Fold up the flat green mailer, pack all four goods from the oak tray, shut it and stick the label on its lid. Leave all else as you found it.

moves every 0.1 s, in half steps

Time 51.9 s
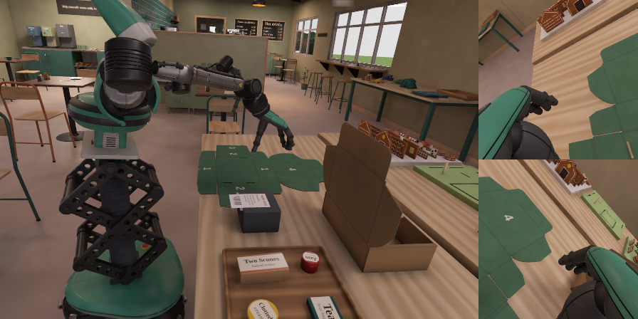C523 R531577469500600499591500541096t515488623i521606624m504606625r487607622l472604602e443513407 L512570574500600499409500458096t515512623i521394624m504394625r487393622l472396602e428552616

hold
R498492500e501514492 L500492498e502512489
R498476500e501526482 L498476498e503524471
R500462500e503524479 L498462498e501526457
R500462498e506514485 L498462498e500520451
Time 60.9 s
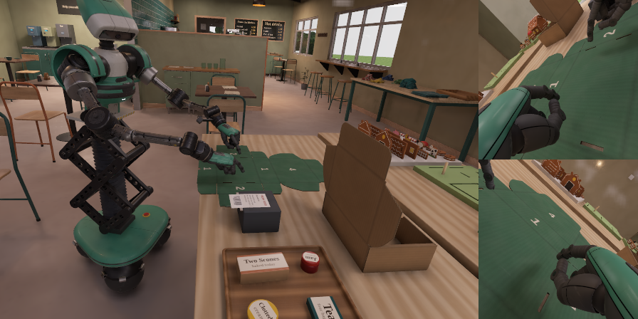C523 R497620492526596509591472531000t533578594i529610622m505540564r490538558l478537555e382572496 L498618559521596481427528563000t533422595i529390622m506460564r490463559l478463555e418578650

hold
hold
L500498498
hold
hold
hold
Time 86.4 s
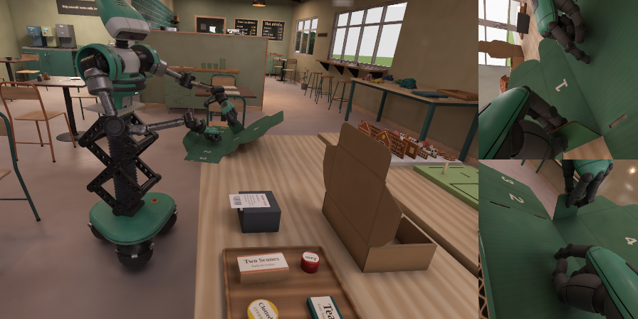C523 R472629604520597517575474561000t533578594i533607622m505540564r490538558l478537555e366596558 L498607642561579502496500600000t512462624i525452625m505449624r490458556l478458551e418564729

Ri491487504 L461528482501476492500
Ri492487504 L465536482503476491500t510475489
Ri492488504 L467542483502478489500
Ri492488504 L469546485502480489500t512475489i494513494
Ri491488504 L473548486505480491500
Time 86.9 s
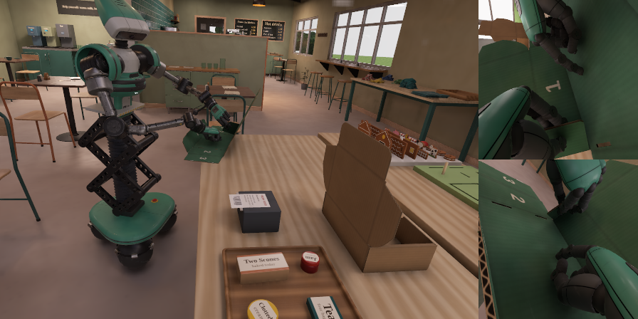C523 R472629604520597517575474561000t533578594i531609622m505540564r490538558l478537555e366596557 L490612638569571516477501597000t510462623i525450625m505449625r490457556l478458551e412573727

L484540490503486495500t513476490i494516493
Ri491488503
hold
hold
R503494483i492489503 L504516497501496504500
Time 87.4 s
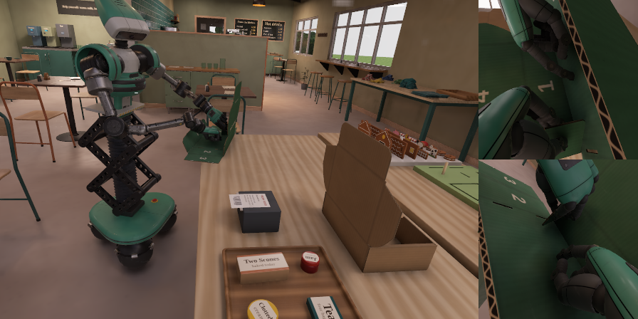C523 R472629604520597517574474562000t533578594i529609622m505540564r490538558l478537555e366596557 L487615638570568521471500596000t512462624i522449626m505450624r490457556l478458551e410577725

R500458476491504510500 L506516497500490502500
R482426477488500514500 L506514497500488502500
R457406483483494517500i503505499 L502514502501488504500
R433402485479488522500i506509498 L501514504t512474489m501508496
R419406487478486526500i507510497
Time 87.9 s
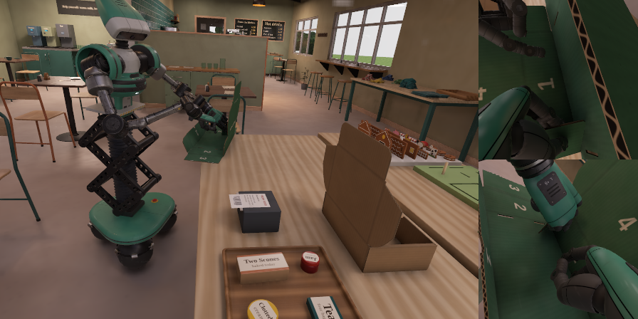C523 R463610598508599506574490566000t533578594i524604624m505540564r490538558l478537555e369592550 L488615637568568528463500593000t513462624i522450626m505451624r490457556l478458551e411579722

R406422497476486526500 L502514502498500502500
R394442511478488526500e509484482
R387470527480490524500e495498493
R391498538483492519500i500501500e486508500
R428536542488494514500
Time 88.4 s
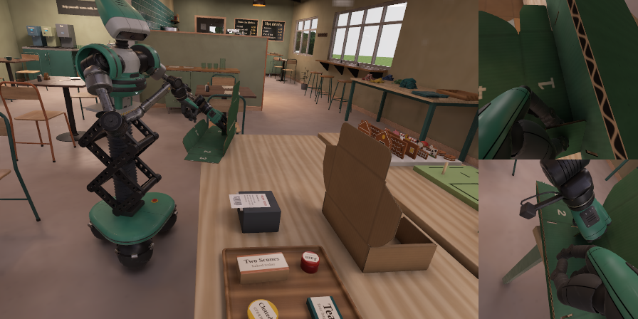C523 R436598602490599488568516572000t533578594i529610622m505540564r490538558l478537555e369589546 L488615637568568527462501593000t514463624i522450626m508451624r490457556l478458551e410579722

R472564541493498509500
R515564528
R539546514 L502514502500500502500
R545518505 L500514502504500497500
R540500499 L500516502507500491500t511474488i497516493m497509495
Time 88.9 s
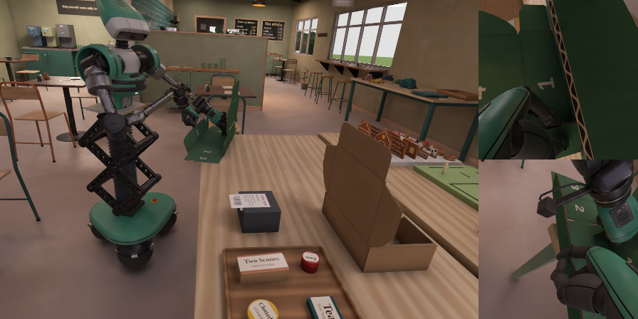C523 R438610608486598485566521572000t533578594i529610622m505540564r490538558l478537555e370591550 L488615637569567528462500593000t514463624i522450626m508451624r490457556l478458551e410580722

R536492496i500501499 L500516502506500487500
R532490497 L500514502506500487500
R520494497 Lt512474488m502506497
R508498499500500500500
hold
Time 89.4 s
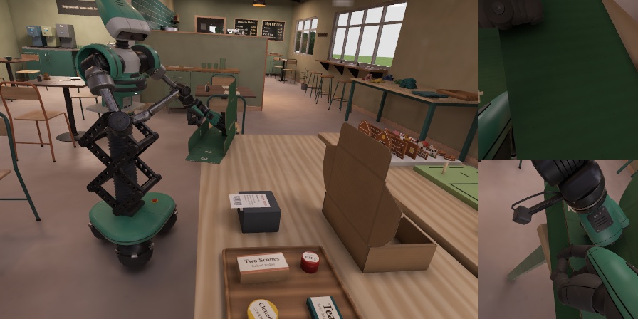C523 R444608607486598485566521572000t533578594i529610621m505540564r490538558l478537555e374589551 L488616637575559531462500593000t514463624i522450625m505451624r490457556l478458551e409582722

Lt511474489m500508496
L500508500502500500500
R504500499i499501500 L500508500505500491500
R508500499 L498510500507500483500
L498512498508502476500
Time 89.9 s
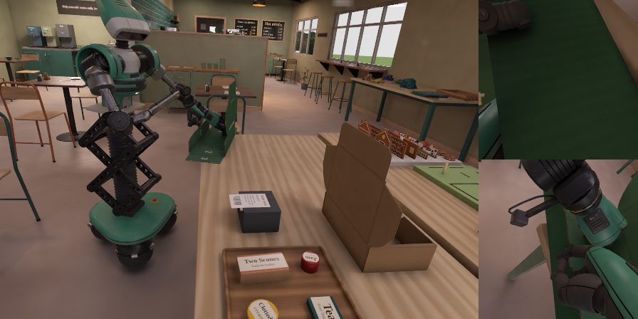C523 R444608607486598485566521572000t533578594i529610621m505540564r490538558l478537555e375589551 L488616637578553532462500592000t515463624i522450625m506451624r490457556l478458551e407583721

Ri499501499 L498514498510502476500
L500512498509500480500
Ri499502499 L498514500508500487500t503475489i498514494m499510494
L498518498504500489500
Ri499501500
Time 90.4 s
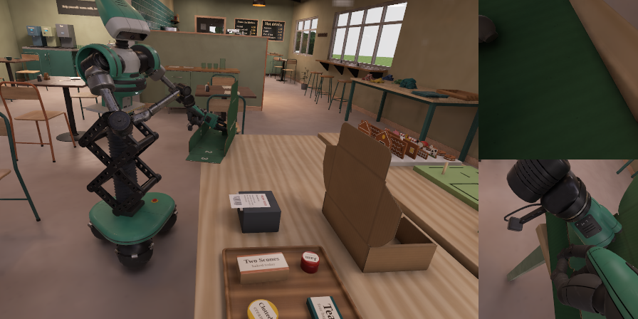C523 R444608607486598485566521572000t533578594i529610621m505540564r490538558l478537555e375589551 L488615637584543534463498593000t513465624i517453624m507453623r490457556l478458551e406584720

Ri499501500 Li502511495m498506496
hold
hold
R499500494 L498516500502498486500
R479500469
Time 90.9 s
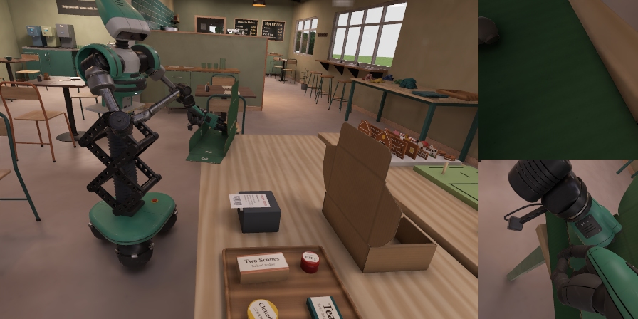C523 R444608607486598485566521572000t533578594i528611621m505540564r490538558l478537555e374589551 L488616637584543534463498593000t513465624i517453624m504452624r490457556l478458551e406584720

R460502442
R462502417498500502500i501499500
R478502404
R490502400498500502500
R492502400498500502500
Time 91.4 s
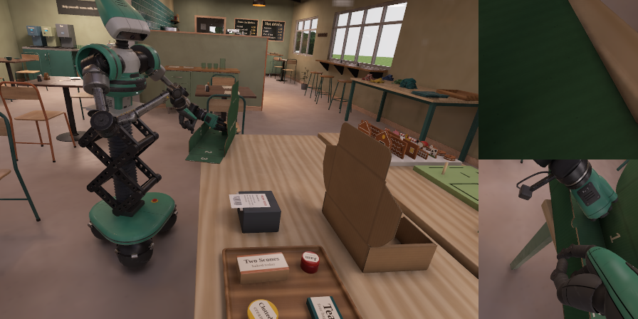C523 R436608586485598484566521572000t533578594i529610621m505540564r490538558l478537555e361587538 L488616637584543534463498593000t513465624i517453624m504452624r490457556l478458551e406584720

R492502400496500503500
R494502400
R500502405498498502500e473480472
R510500413498498502500e489484482
R535500442
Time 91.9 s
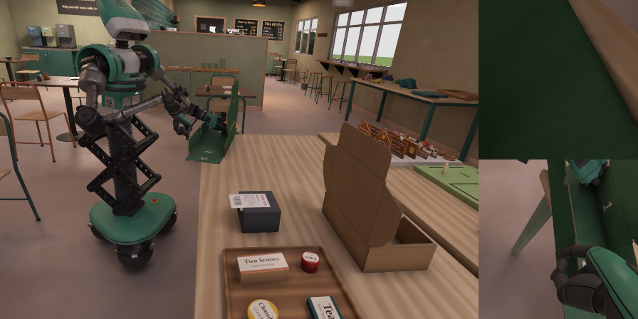C523 R435608561484597483565523572000t533578594i529610621m505540564r490538558l478537555e353581529 L488616637584543534463498593000t513465624i517453624m504452624r490457556l478458551e406584720

R560498472
R571498500
R570498519
R561498539
R547498553
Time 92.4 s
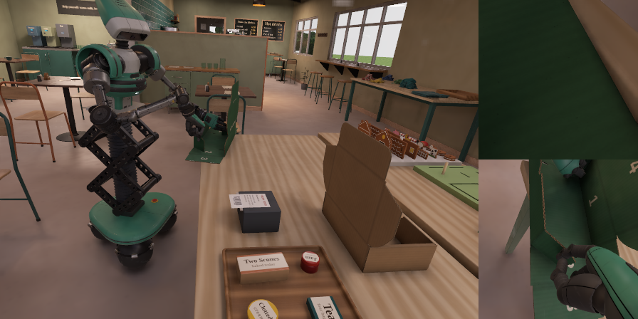C523 R451608561483597482565524572000t533578594i529609622m505540564r490538558l478537555e368580535 L488616637584543534463498593000t513465624i517453624m504452624r490457556l478458551e406584720

R529500564i499502500
R513500569
R493500566
R477502558i500502499
R469504546i501503499
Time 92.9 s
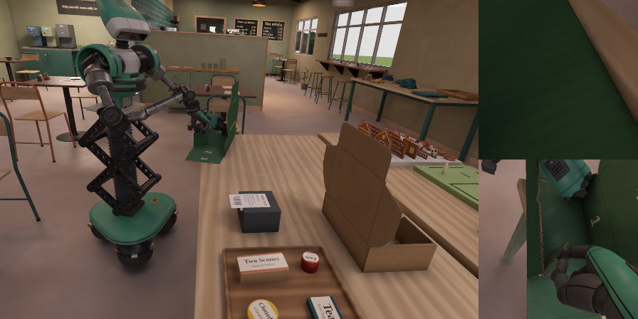C523 R452608578484597482565524572000t533578594i528610622m505540564r490538558l478537555e373583541 L488616637584543534463498593000t513465624i517453624m504452624r490457556l478458551e406584720

R475502531
R502502498
R529500467i501502499
R538500445i501501499
R526500437
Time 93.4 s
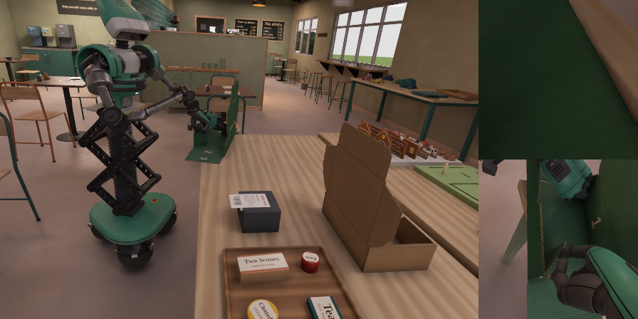C523 R454608576484597482565524572000t533578594i529614620m505540564r490538558l478537555e374582540 L488616637584543534463498593000t513465624i517453624m504452624r490457556l478458551e406584720

R507500432i500497501
R497500432i500496501
R509498432503506495500
R531496428507512493500
R551494429511514490500
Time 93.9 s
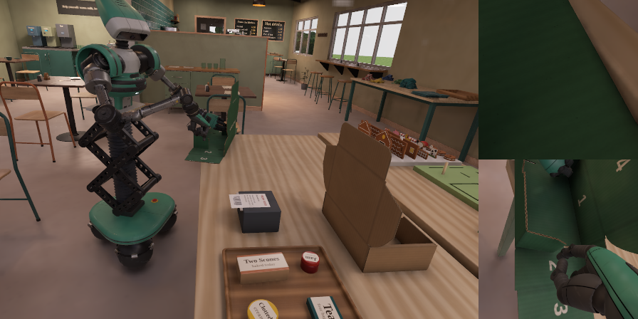C523 R457607558486598485568520570000t533578594i529609621m505540564r490538558l478537555e371579535 L488616637584543534463498593000t513465624i517453624m504452624r490457556l478458551e406584720

R563492429510516488500
R568492430510518488500
R564494435510516488500
R542496459507510491500
R518500485
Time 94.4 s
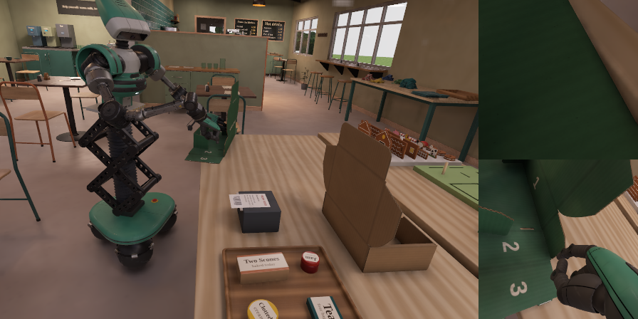C523 R471605542494600496578507562000t533578594i529609621m505540564r490538558l478537555e377575536 L488616637584543534463498593000t513465624i517453624m504452624r490457556l478458551e406584720

hold
hold
hold
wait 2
R504502499
hold
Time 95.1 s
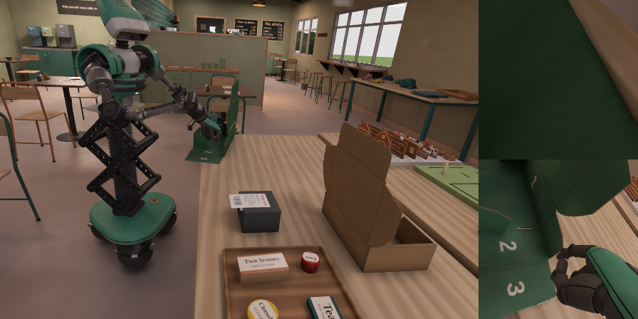C523 R472605542495600496579507561000t533578594i529609621m505540564r490538558l478537555e377575536 L488616637584543534463498593000t513465624i517453624m504452624r490457556l478458551e406584720

hold
hold
R539520493
R576538494500502500500
R576538518
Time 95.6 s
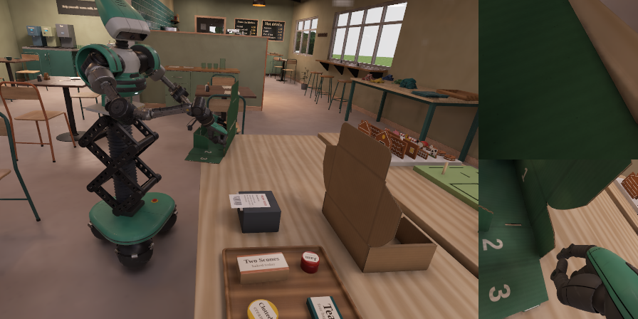C523 R481610541494600496579507561000t533578594i529609621m505540564r490538558l478537555e384572540 L488616637584543534463498593000t513465624i518453624m504452624r490457556l478458551e406584720

R550526543
R506514548498502500500
R473504543498504500500
R447502533498508502500
R440498530497510505500
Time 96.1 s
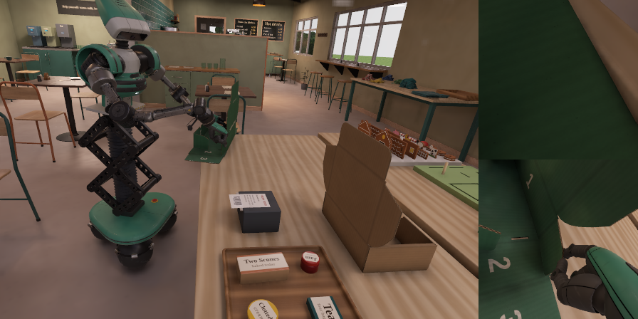C523 R477612552493600495581509557000t533578594i529610621m505540564r490538558l478537555e383576542 L488616637584543534463498593000t513465624i517453624m504452624r490457556l478458551e406584720

R441498534497512507500
R449498545497512509500
R458498555497514509500
R470498562495514509500
R483498568497518507500
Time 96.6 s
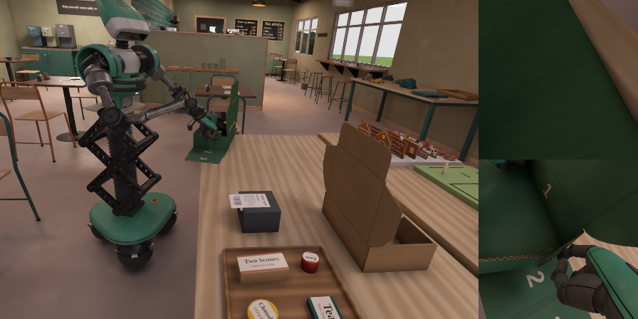C523 R466611565486599492587516546000t533578594i528610621m505540564r490538558l478537555e374582541 L488616637584543534463498593000t513465624i517453624m504452624r490457556l478458551e406584720

R493498570499524506500i501500501
R503500570501530504500i501500501
R513500569500534502500
R525500563500534500500i501501499
R531500554500530500500i501500500
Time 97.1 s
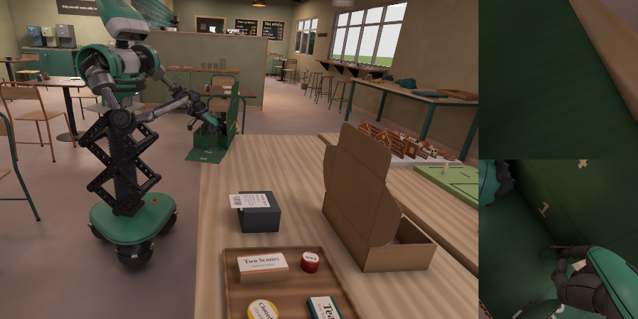C523 R468611583483598497596518519000t533578594i529608622m505540564r490538558l478537555e378586550 L488616637584543534463498593000t513465624i517453624m504452624r490457556l478458551e406584720

R537500539500520500500
R530502521i501502499
R501502494500496500500i500501499
R468502469500486500500
R461500448500476500500i500502499
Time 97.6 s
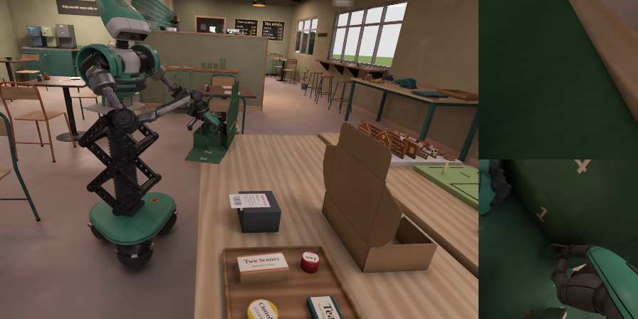C523 R468611583483598496596518520000t533578594i529609622m505540564r490538558l478537555e380586552 L488616637584543534463498593000t512465624i517453624m504452624r490457556l478458551e406584720

R470500438500468500500
R485502436500464500500
R495502432502466500500i499500500
R501500431504470497500
R499492431503472491500
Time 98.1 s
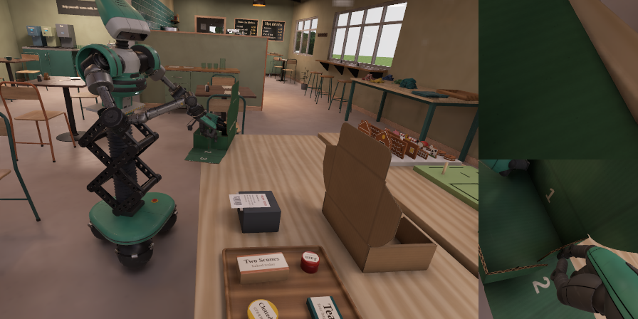C523 R465611566486599493587515547000t533578594i528610621m505540564r490538558l478537555e374583542 L488616637584543534463498593000t512465624i517453624m504452624r490457556l478458551e406584720

R480474442504470485500
R458456452507464481500
R447446460508460476500
R449448462509462478500
R468468477506476487500
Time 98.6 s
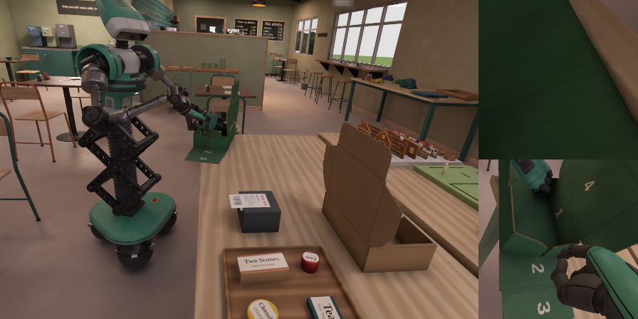C523 R455599554507600497569497573000t533578594i528610621m505540564r490538558l478537555e361580531 L488616637584543534463498593000t512465624i517453624m504452624r490457556l478458551e406584720

R489488492
hold
hold
hold
R502502500500500500500t500494508i499499501m500499505r500499501
Rt497474523i497498502m500501526r500496514l501498504
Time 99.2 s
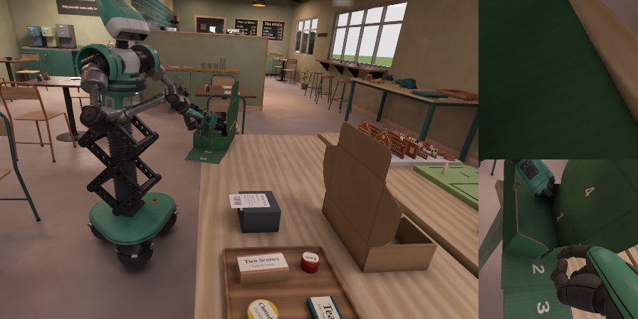C523 R454598554508600498568497574000t533577596i528610621m505540565r490538558l478537555e359580530 L488616637584543534463498593000t512465624i517453624m504452624r490457556l478458551e406584720

Rt490436532i494496503m499526553r499509546l501498526
Rt487426522i494496502m499559554r495547561l497521550
Rt486442507m499557534r498565548l491558546
Rt490464495m500537509r498559518l492567521
Rt495483496m500519500l497542500
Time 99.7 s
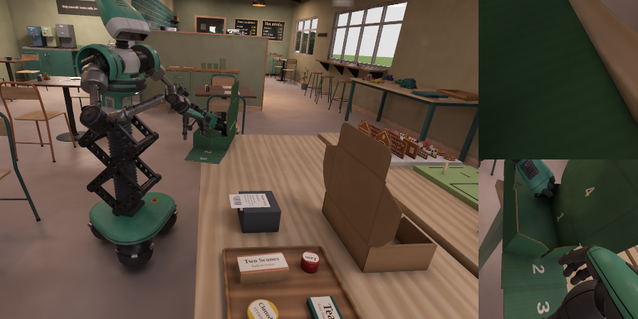C523 R454598554508600498568497574089t517497625i521606624m504596626r487594624l472585610e359580530 L488616637584543534463498593000t512465624i517453624m504452624r490457556l478458551e406584720

Rr500513497l501515495
Rl501508496
hold
hold
hold
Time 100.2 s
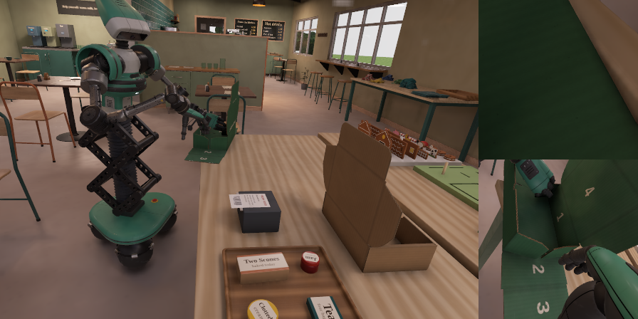C523 R454598554508600498568497574096t515488623i521606624m504606626r487607621l472604602e359580530 L488616637584543534463498593000t512465624i517453624m504452624r490457556l478458551e406584720

hold
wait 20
R489530469514500488500
R474558439528502473500e413536512
R463574421533504464500
R463574423533504464500
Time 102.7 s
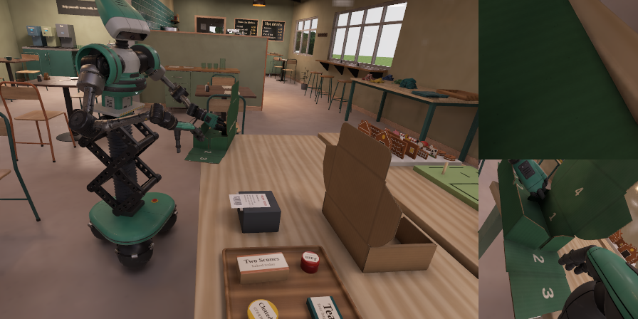C523 R449609543527595515565470570096t515488623i521606624m504606626r487607621l472604602e345586533 L488616637584543534463498593000t512465624i517453624m504452624r490457556l478458551e406584720

R465576423533502464500
R468576426531502465500
R468580430529502467500
R472584440526502471500
R486586462517502481500
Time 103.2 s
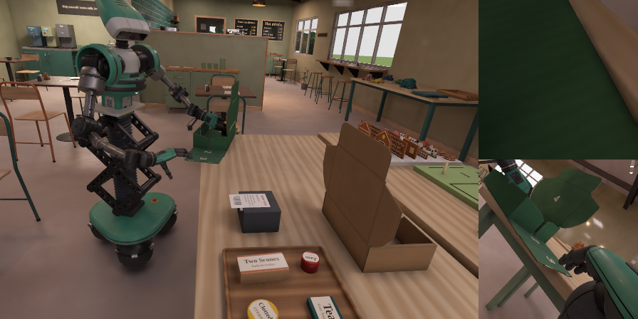C523 R441629527554576538552435556096t515488623i521606624m504606626r487607621l472604602e341594543 L488616637584543534463498593000t512465624i517453624m504452624r490457556l478458551e406584720

R498590486509500490500
R505588503
R506582513
R510558535
R515532552
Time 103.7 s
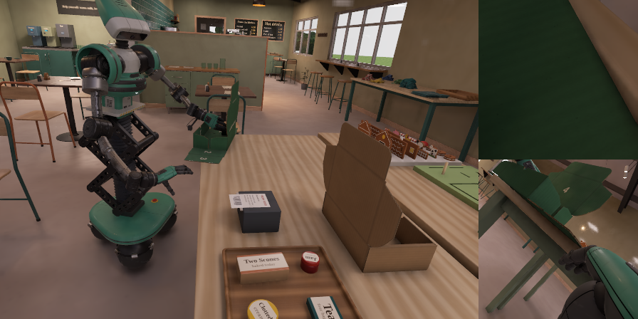C523 R442648531555573540550433554096t515488623i521606624m504606626r487607621l472604602e351595546 L488616637584543534463498593000t512465624i517453624m504452624r490457556l478458551e406584720

R514508562498500502500
R515490556498500502500
R509464529497500505500
R502440502495500505500
R500428488493498505500
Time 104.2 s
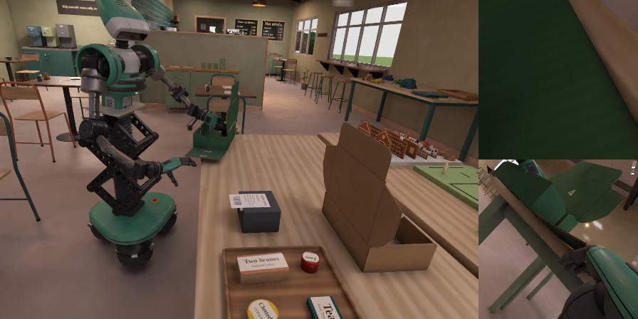C523 R444640539553576537552436557096t515488623i521606624m504606626r487607621l472604602e344599551 L488616637584543534463498593000t512465624i517453624m504452624r490457556l478458551e406584720

R500430490495496505500m500501500
R501454496
hold
R502500500m500501499
hold
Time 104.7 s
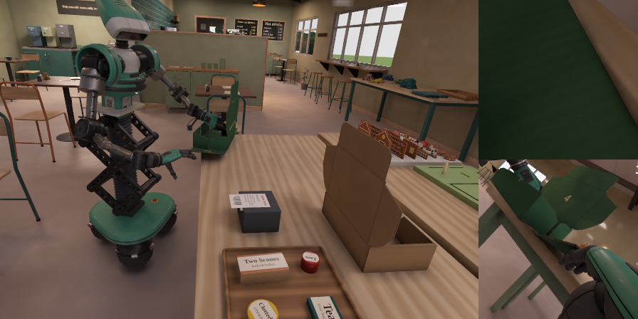C523 R444632538551578536552438559096t515488623i521606624m504606625r487607621l472604602e341597548 L488616637584543534463498593000t512465624i517452624m504452624r490457556l478458551e406584720

hold
hold
R504498501500498500500t500502501i500498501m500500499r500499500
R509480505500492500500t500511501i500489501m500494500r500493500l500496502e506492487
R514460510502488498500t500516501i500484501m500488500r500488500l500491504e513488482
R521448517501484496500t500513500m500487500r500488500l500492504
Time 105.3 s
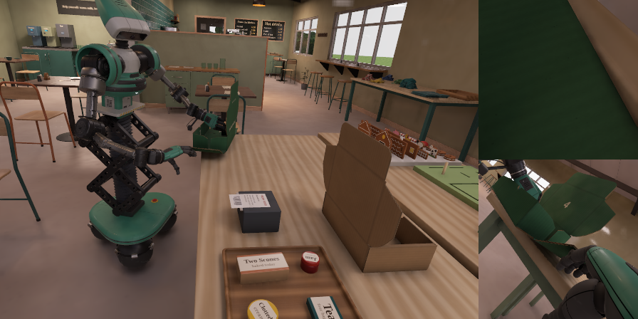C523 R446626540550577540548437561080t515499624i521592625m504596625r487597621l472598605e342596546 L488616637584543534463498593000t512465624i517452624m504452624r490457556l478458551e406584720

R528446520503484495500t500507500i500490500m500488500r500488500
R531450525505484495500t500506500i500488500m500488500r500487500l501494503
R531452529507484495500t500505499i500488500m500488500r500488500l501490503 L500516502
R532454535507482495500t499500498i500488500m500488500r500488500l500485502
R531458541507482495500t500504499i500489500m500488500r500488500l500486501 L500518500
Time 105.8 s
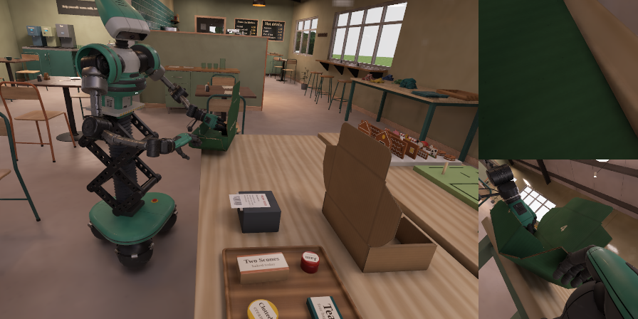C523 R453613547547572551535432564053t515507625i521575625m504575625r487579621l473583609e352594544 L488616637585540534463499593000t512464624i517453624m504452624r490457556l478458551e406585720

R532462547507484495500t500509500i500495500m500495500r500489500l500489500
R532464549507484495500t500511500i500496500m500496500r500495500l500496500
R533468551507484495500t500512500r500497500l500496500
R533472551507484495500t500500499m500499500l500496500
R531480554510484496500t500508499i500494499m500498500
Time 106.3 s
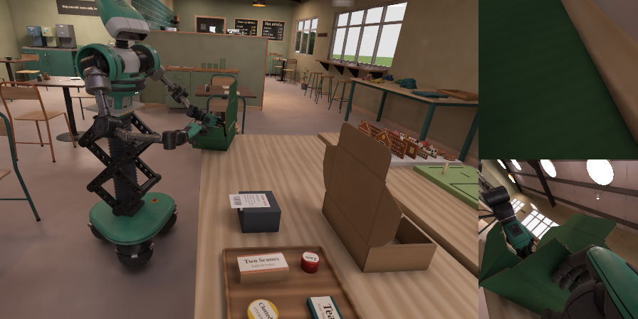C523 R461604561542566563522426563035t515518624i521569625m504568625r487570621l472573609e362592547 L487616637584541534463499593000t512464624i517452624m504452624r490457556l478458551e406585720

R531484554510484496500t501517497i499490498m500496499
R531494556512484496500t502526494i499487496m500494498
R531502556512486496500t502518495i500492498m500497499
R525512551508490497500t499490503i501509502m500506502
R520516545499496496500m500509503
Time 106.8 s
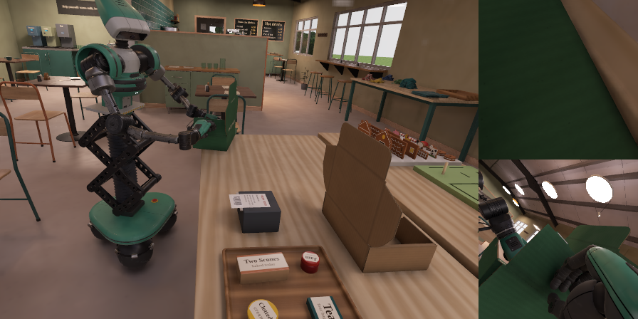C523 R467603575536559573512420559015t516534622i521562624m504566625r487570621l473572609e374590553 L487616637584541534463499593000t512464624i517452624m504452624r490457556l478458551e406585720

R517514540488498498500m500509502
R514512538476500502500i500508502m500502501
R510516537462500504500i500509502m500499500
R508518533454500506500i500511503
R505514519466500504500i500508502
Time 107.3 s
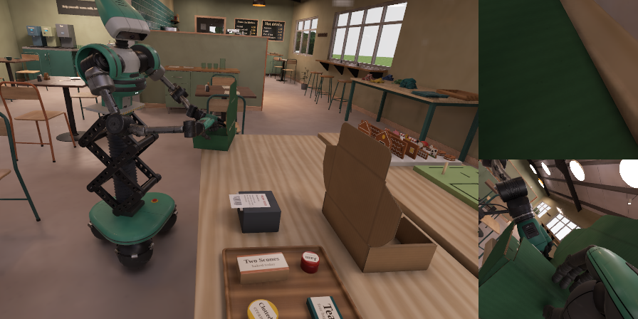C523 R469606582535574557512436576031t515524625i521571626m504570626r487570621l473572609e373590553 L488616637584541535462499593000t512464624i517452624m504452624r490457556l478458551e406585720

hold
R500506500
Ri501499500m500499500
Ri501497499m500499499
R502506502i501496499
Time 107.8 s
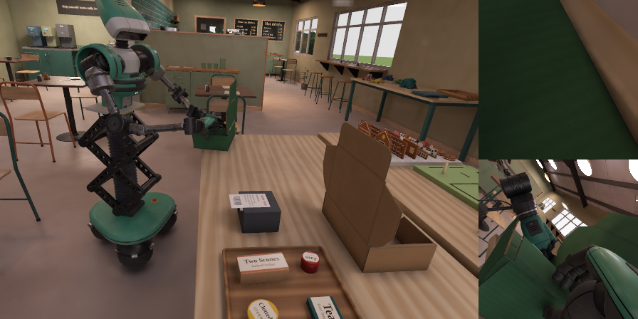C523 R470606583535578553512441580033t515524625i521574626m504570625r487570621l473572609e373590552 L488616637584541535462499593000t512464624i517452624m504452624r490457556l478458551e406585720

R507506507i501495499
R512508512496498501500i500495499
R514512514480500499500i500495499
R514516514461500498500t500502499e505488483
R514518514451500498500t500503499i500496499
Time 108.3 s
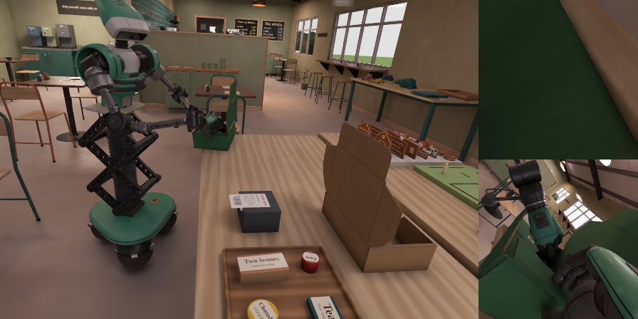C523 R472607584535585539511455589034t516521625i522571625m504569625r487570621l473572609e375589551 L488616637584541535462499593000t512464624i517452624m504452624r490457556l478458551e406585720

R514520512449500496500t500507499i499499500r500496500l500496500
R514522510450500494500t500511498i499497500m500499500
R512524510454498493500
R512526510458500493500t499510498
R513530508464500492500
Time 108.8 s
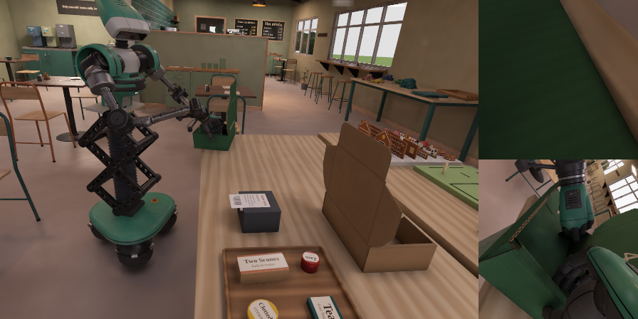C523 R474612585539592502510494599031t516523624i521570625m504568625r487566621l472568609e377586548 L488616637584541535462498593000t512464624i517452624m504452624r490457556l478458551e406585720

R513532506472500492500t499511498i500497499
R511528504481500493500t499512498m500499500
R509520505489500496500t500513498i500496500
Rt500514498i500497500
Rt500513498
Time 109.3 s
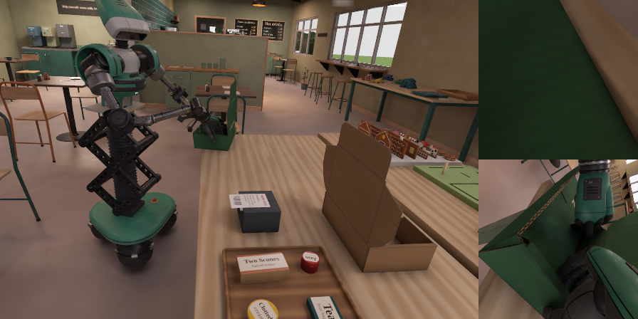C523 R476615585543590491509505599029t515524625i521568625m504567625r487566621l472568609e377585549 L488616637584541535462498592000t512465624i517452624m504452624r490457556l478458551e406585720

Rt500510498i500499500
R504510501t500511498
R506518501500500500500t501519495i500495499m500498499
R506524501498500500500t501520495
R506528501t501521494i500492498m500497499r500498500l500498500
R508530501t502521494
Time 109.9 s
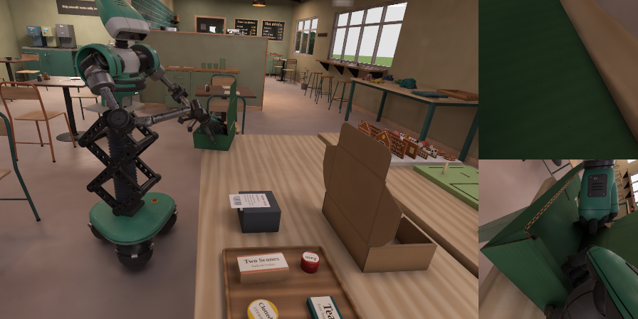C523 R477617584543590490510506599023t514527624i520565624m504565624r487565621l472567610e377586549 L488616637584541535462498592000t512465624i517452624m504452624r490457556l478458551e406585720

Rt502522494i500494499m500498500
R505518503t503522494i500494499m500498500
R502516502i500494499
R502514502t504522493i500493498
R502512502502500502500t504523492m500498499
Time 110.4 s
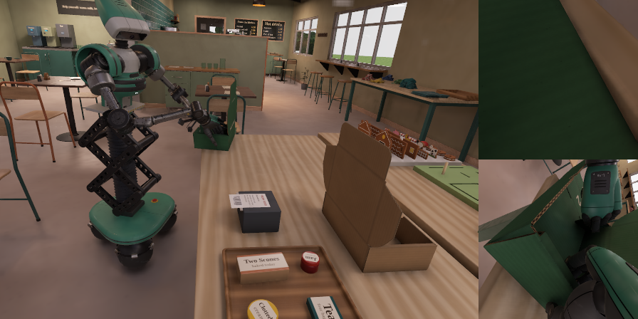C523 R477618584544589490510506599019t514530623i521564624m504563624r487564621l472566610e377586549 L488616637584541535462498592000t513465624i517452625m504452624r490457556l478458551e406585720

R502512500506500501500t504523492i500492498
R502510500510500500500t504523492
R502508500510498500500t504523492i500491498m500497499
R502508500510498500500t505526491i500487496m500494498
R502506500510500500500i499486496m500493498r500498500l500497500
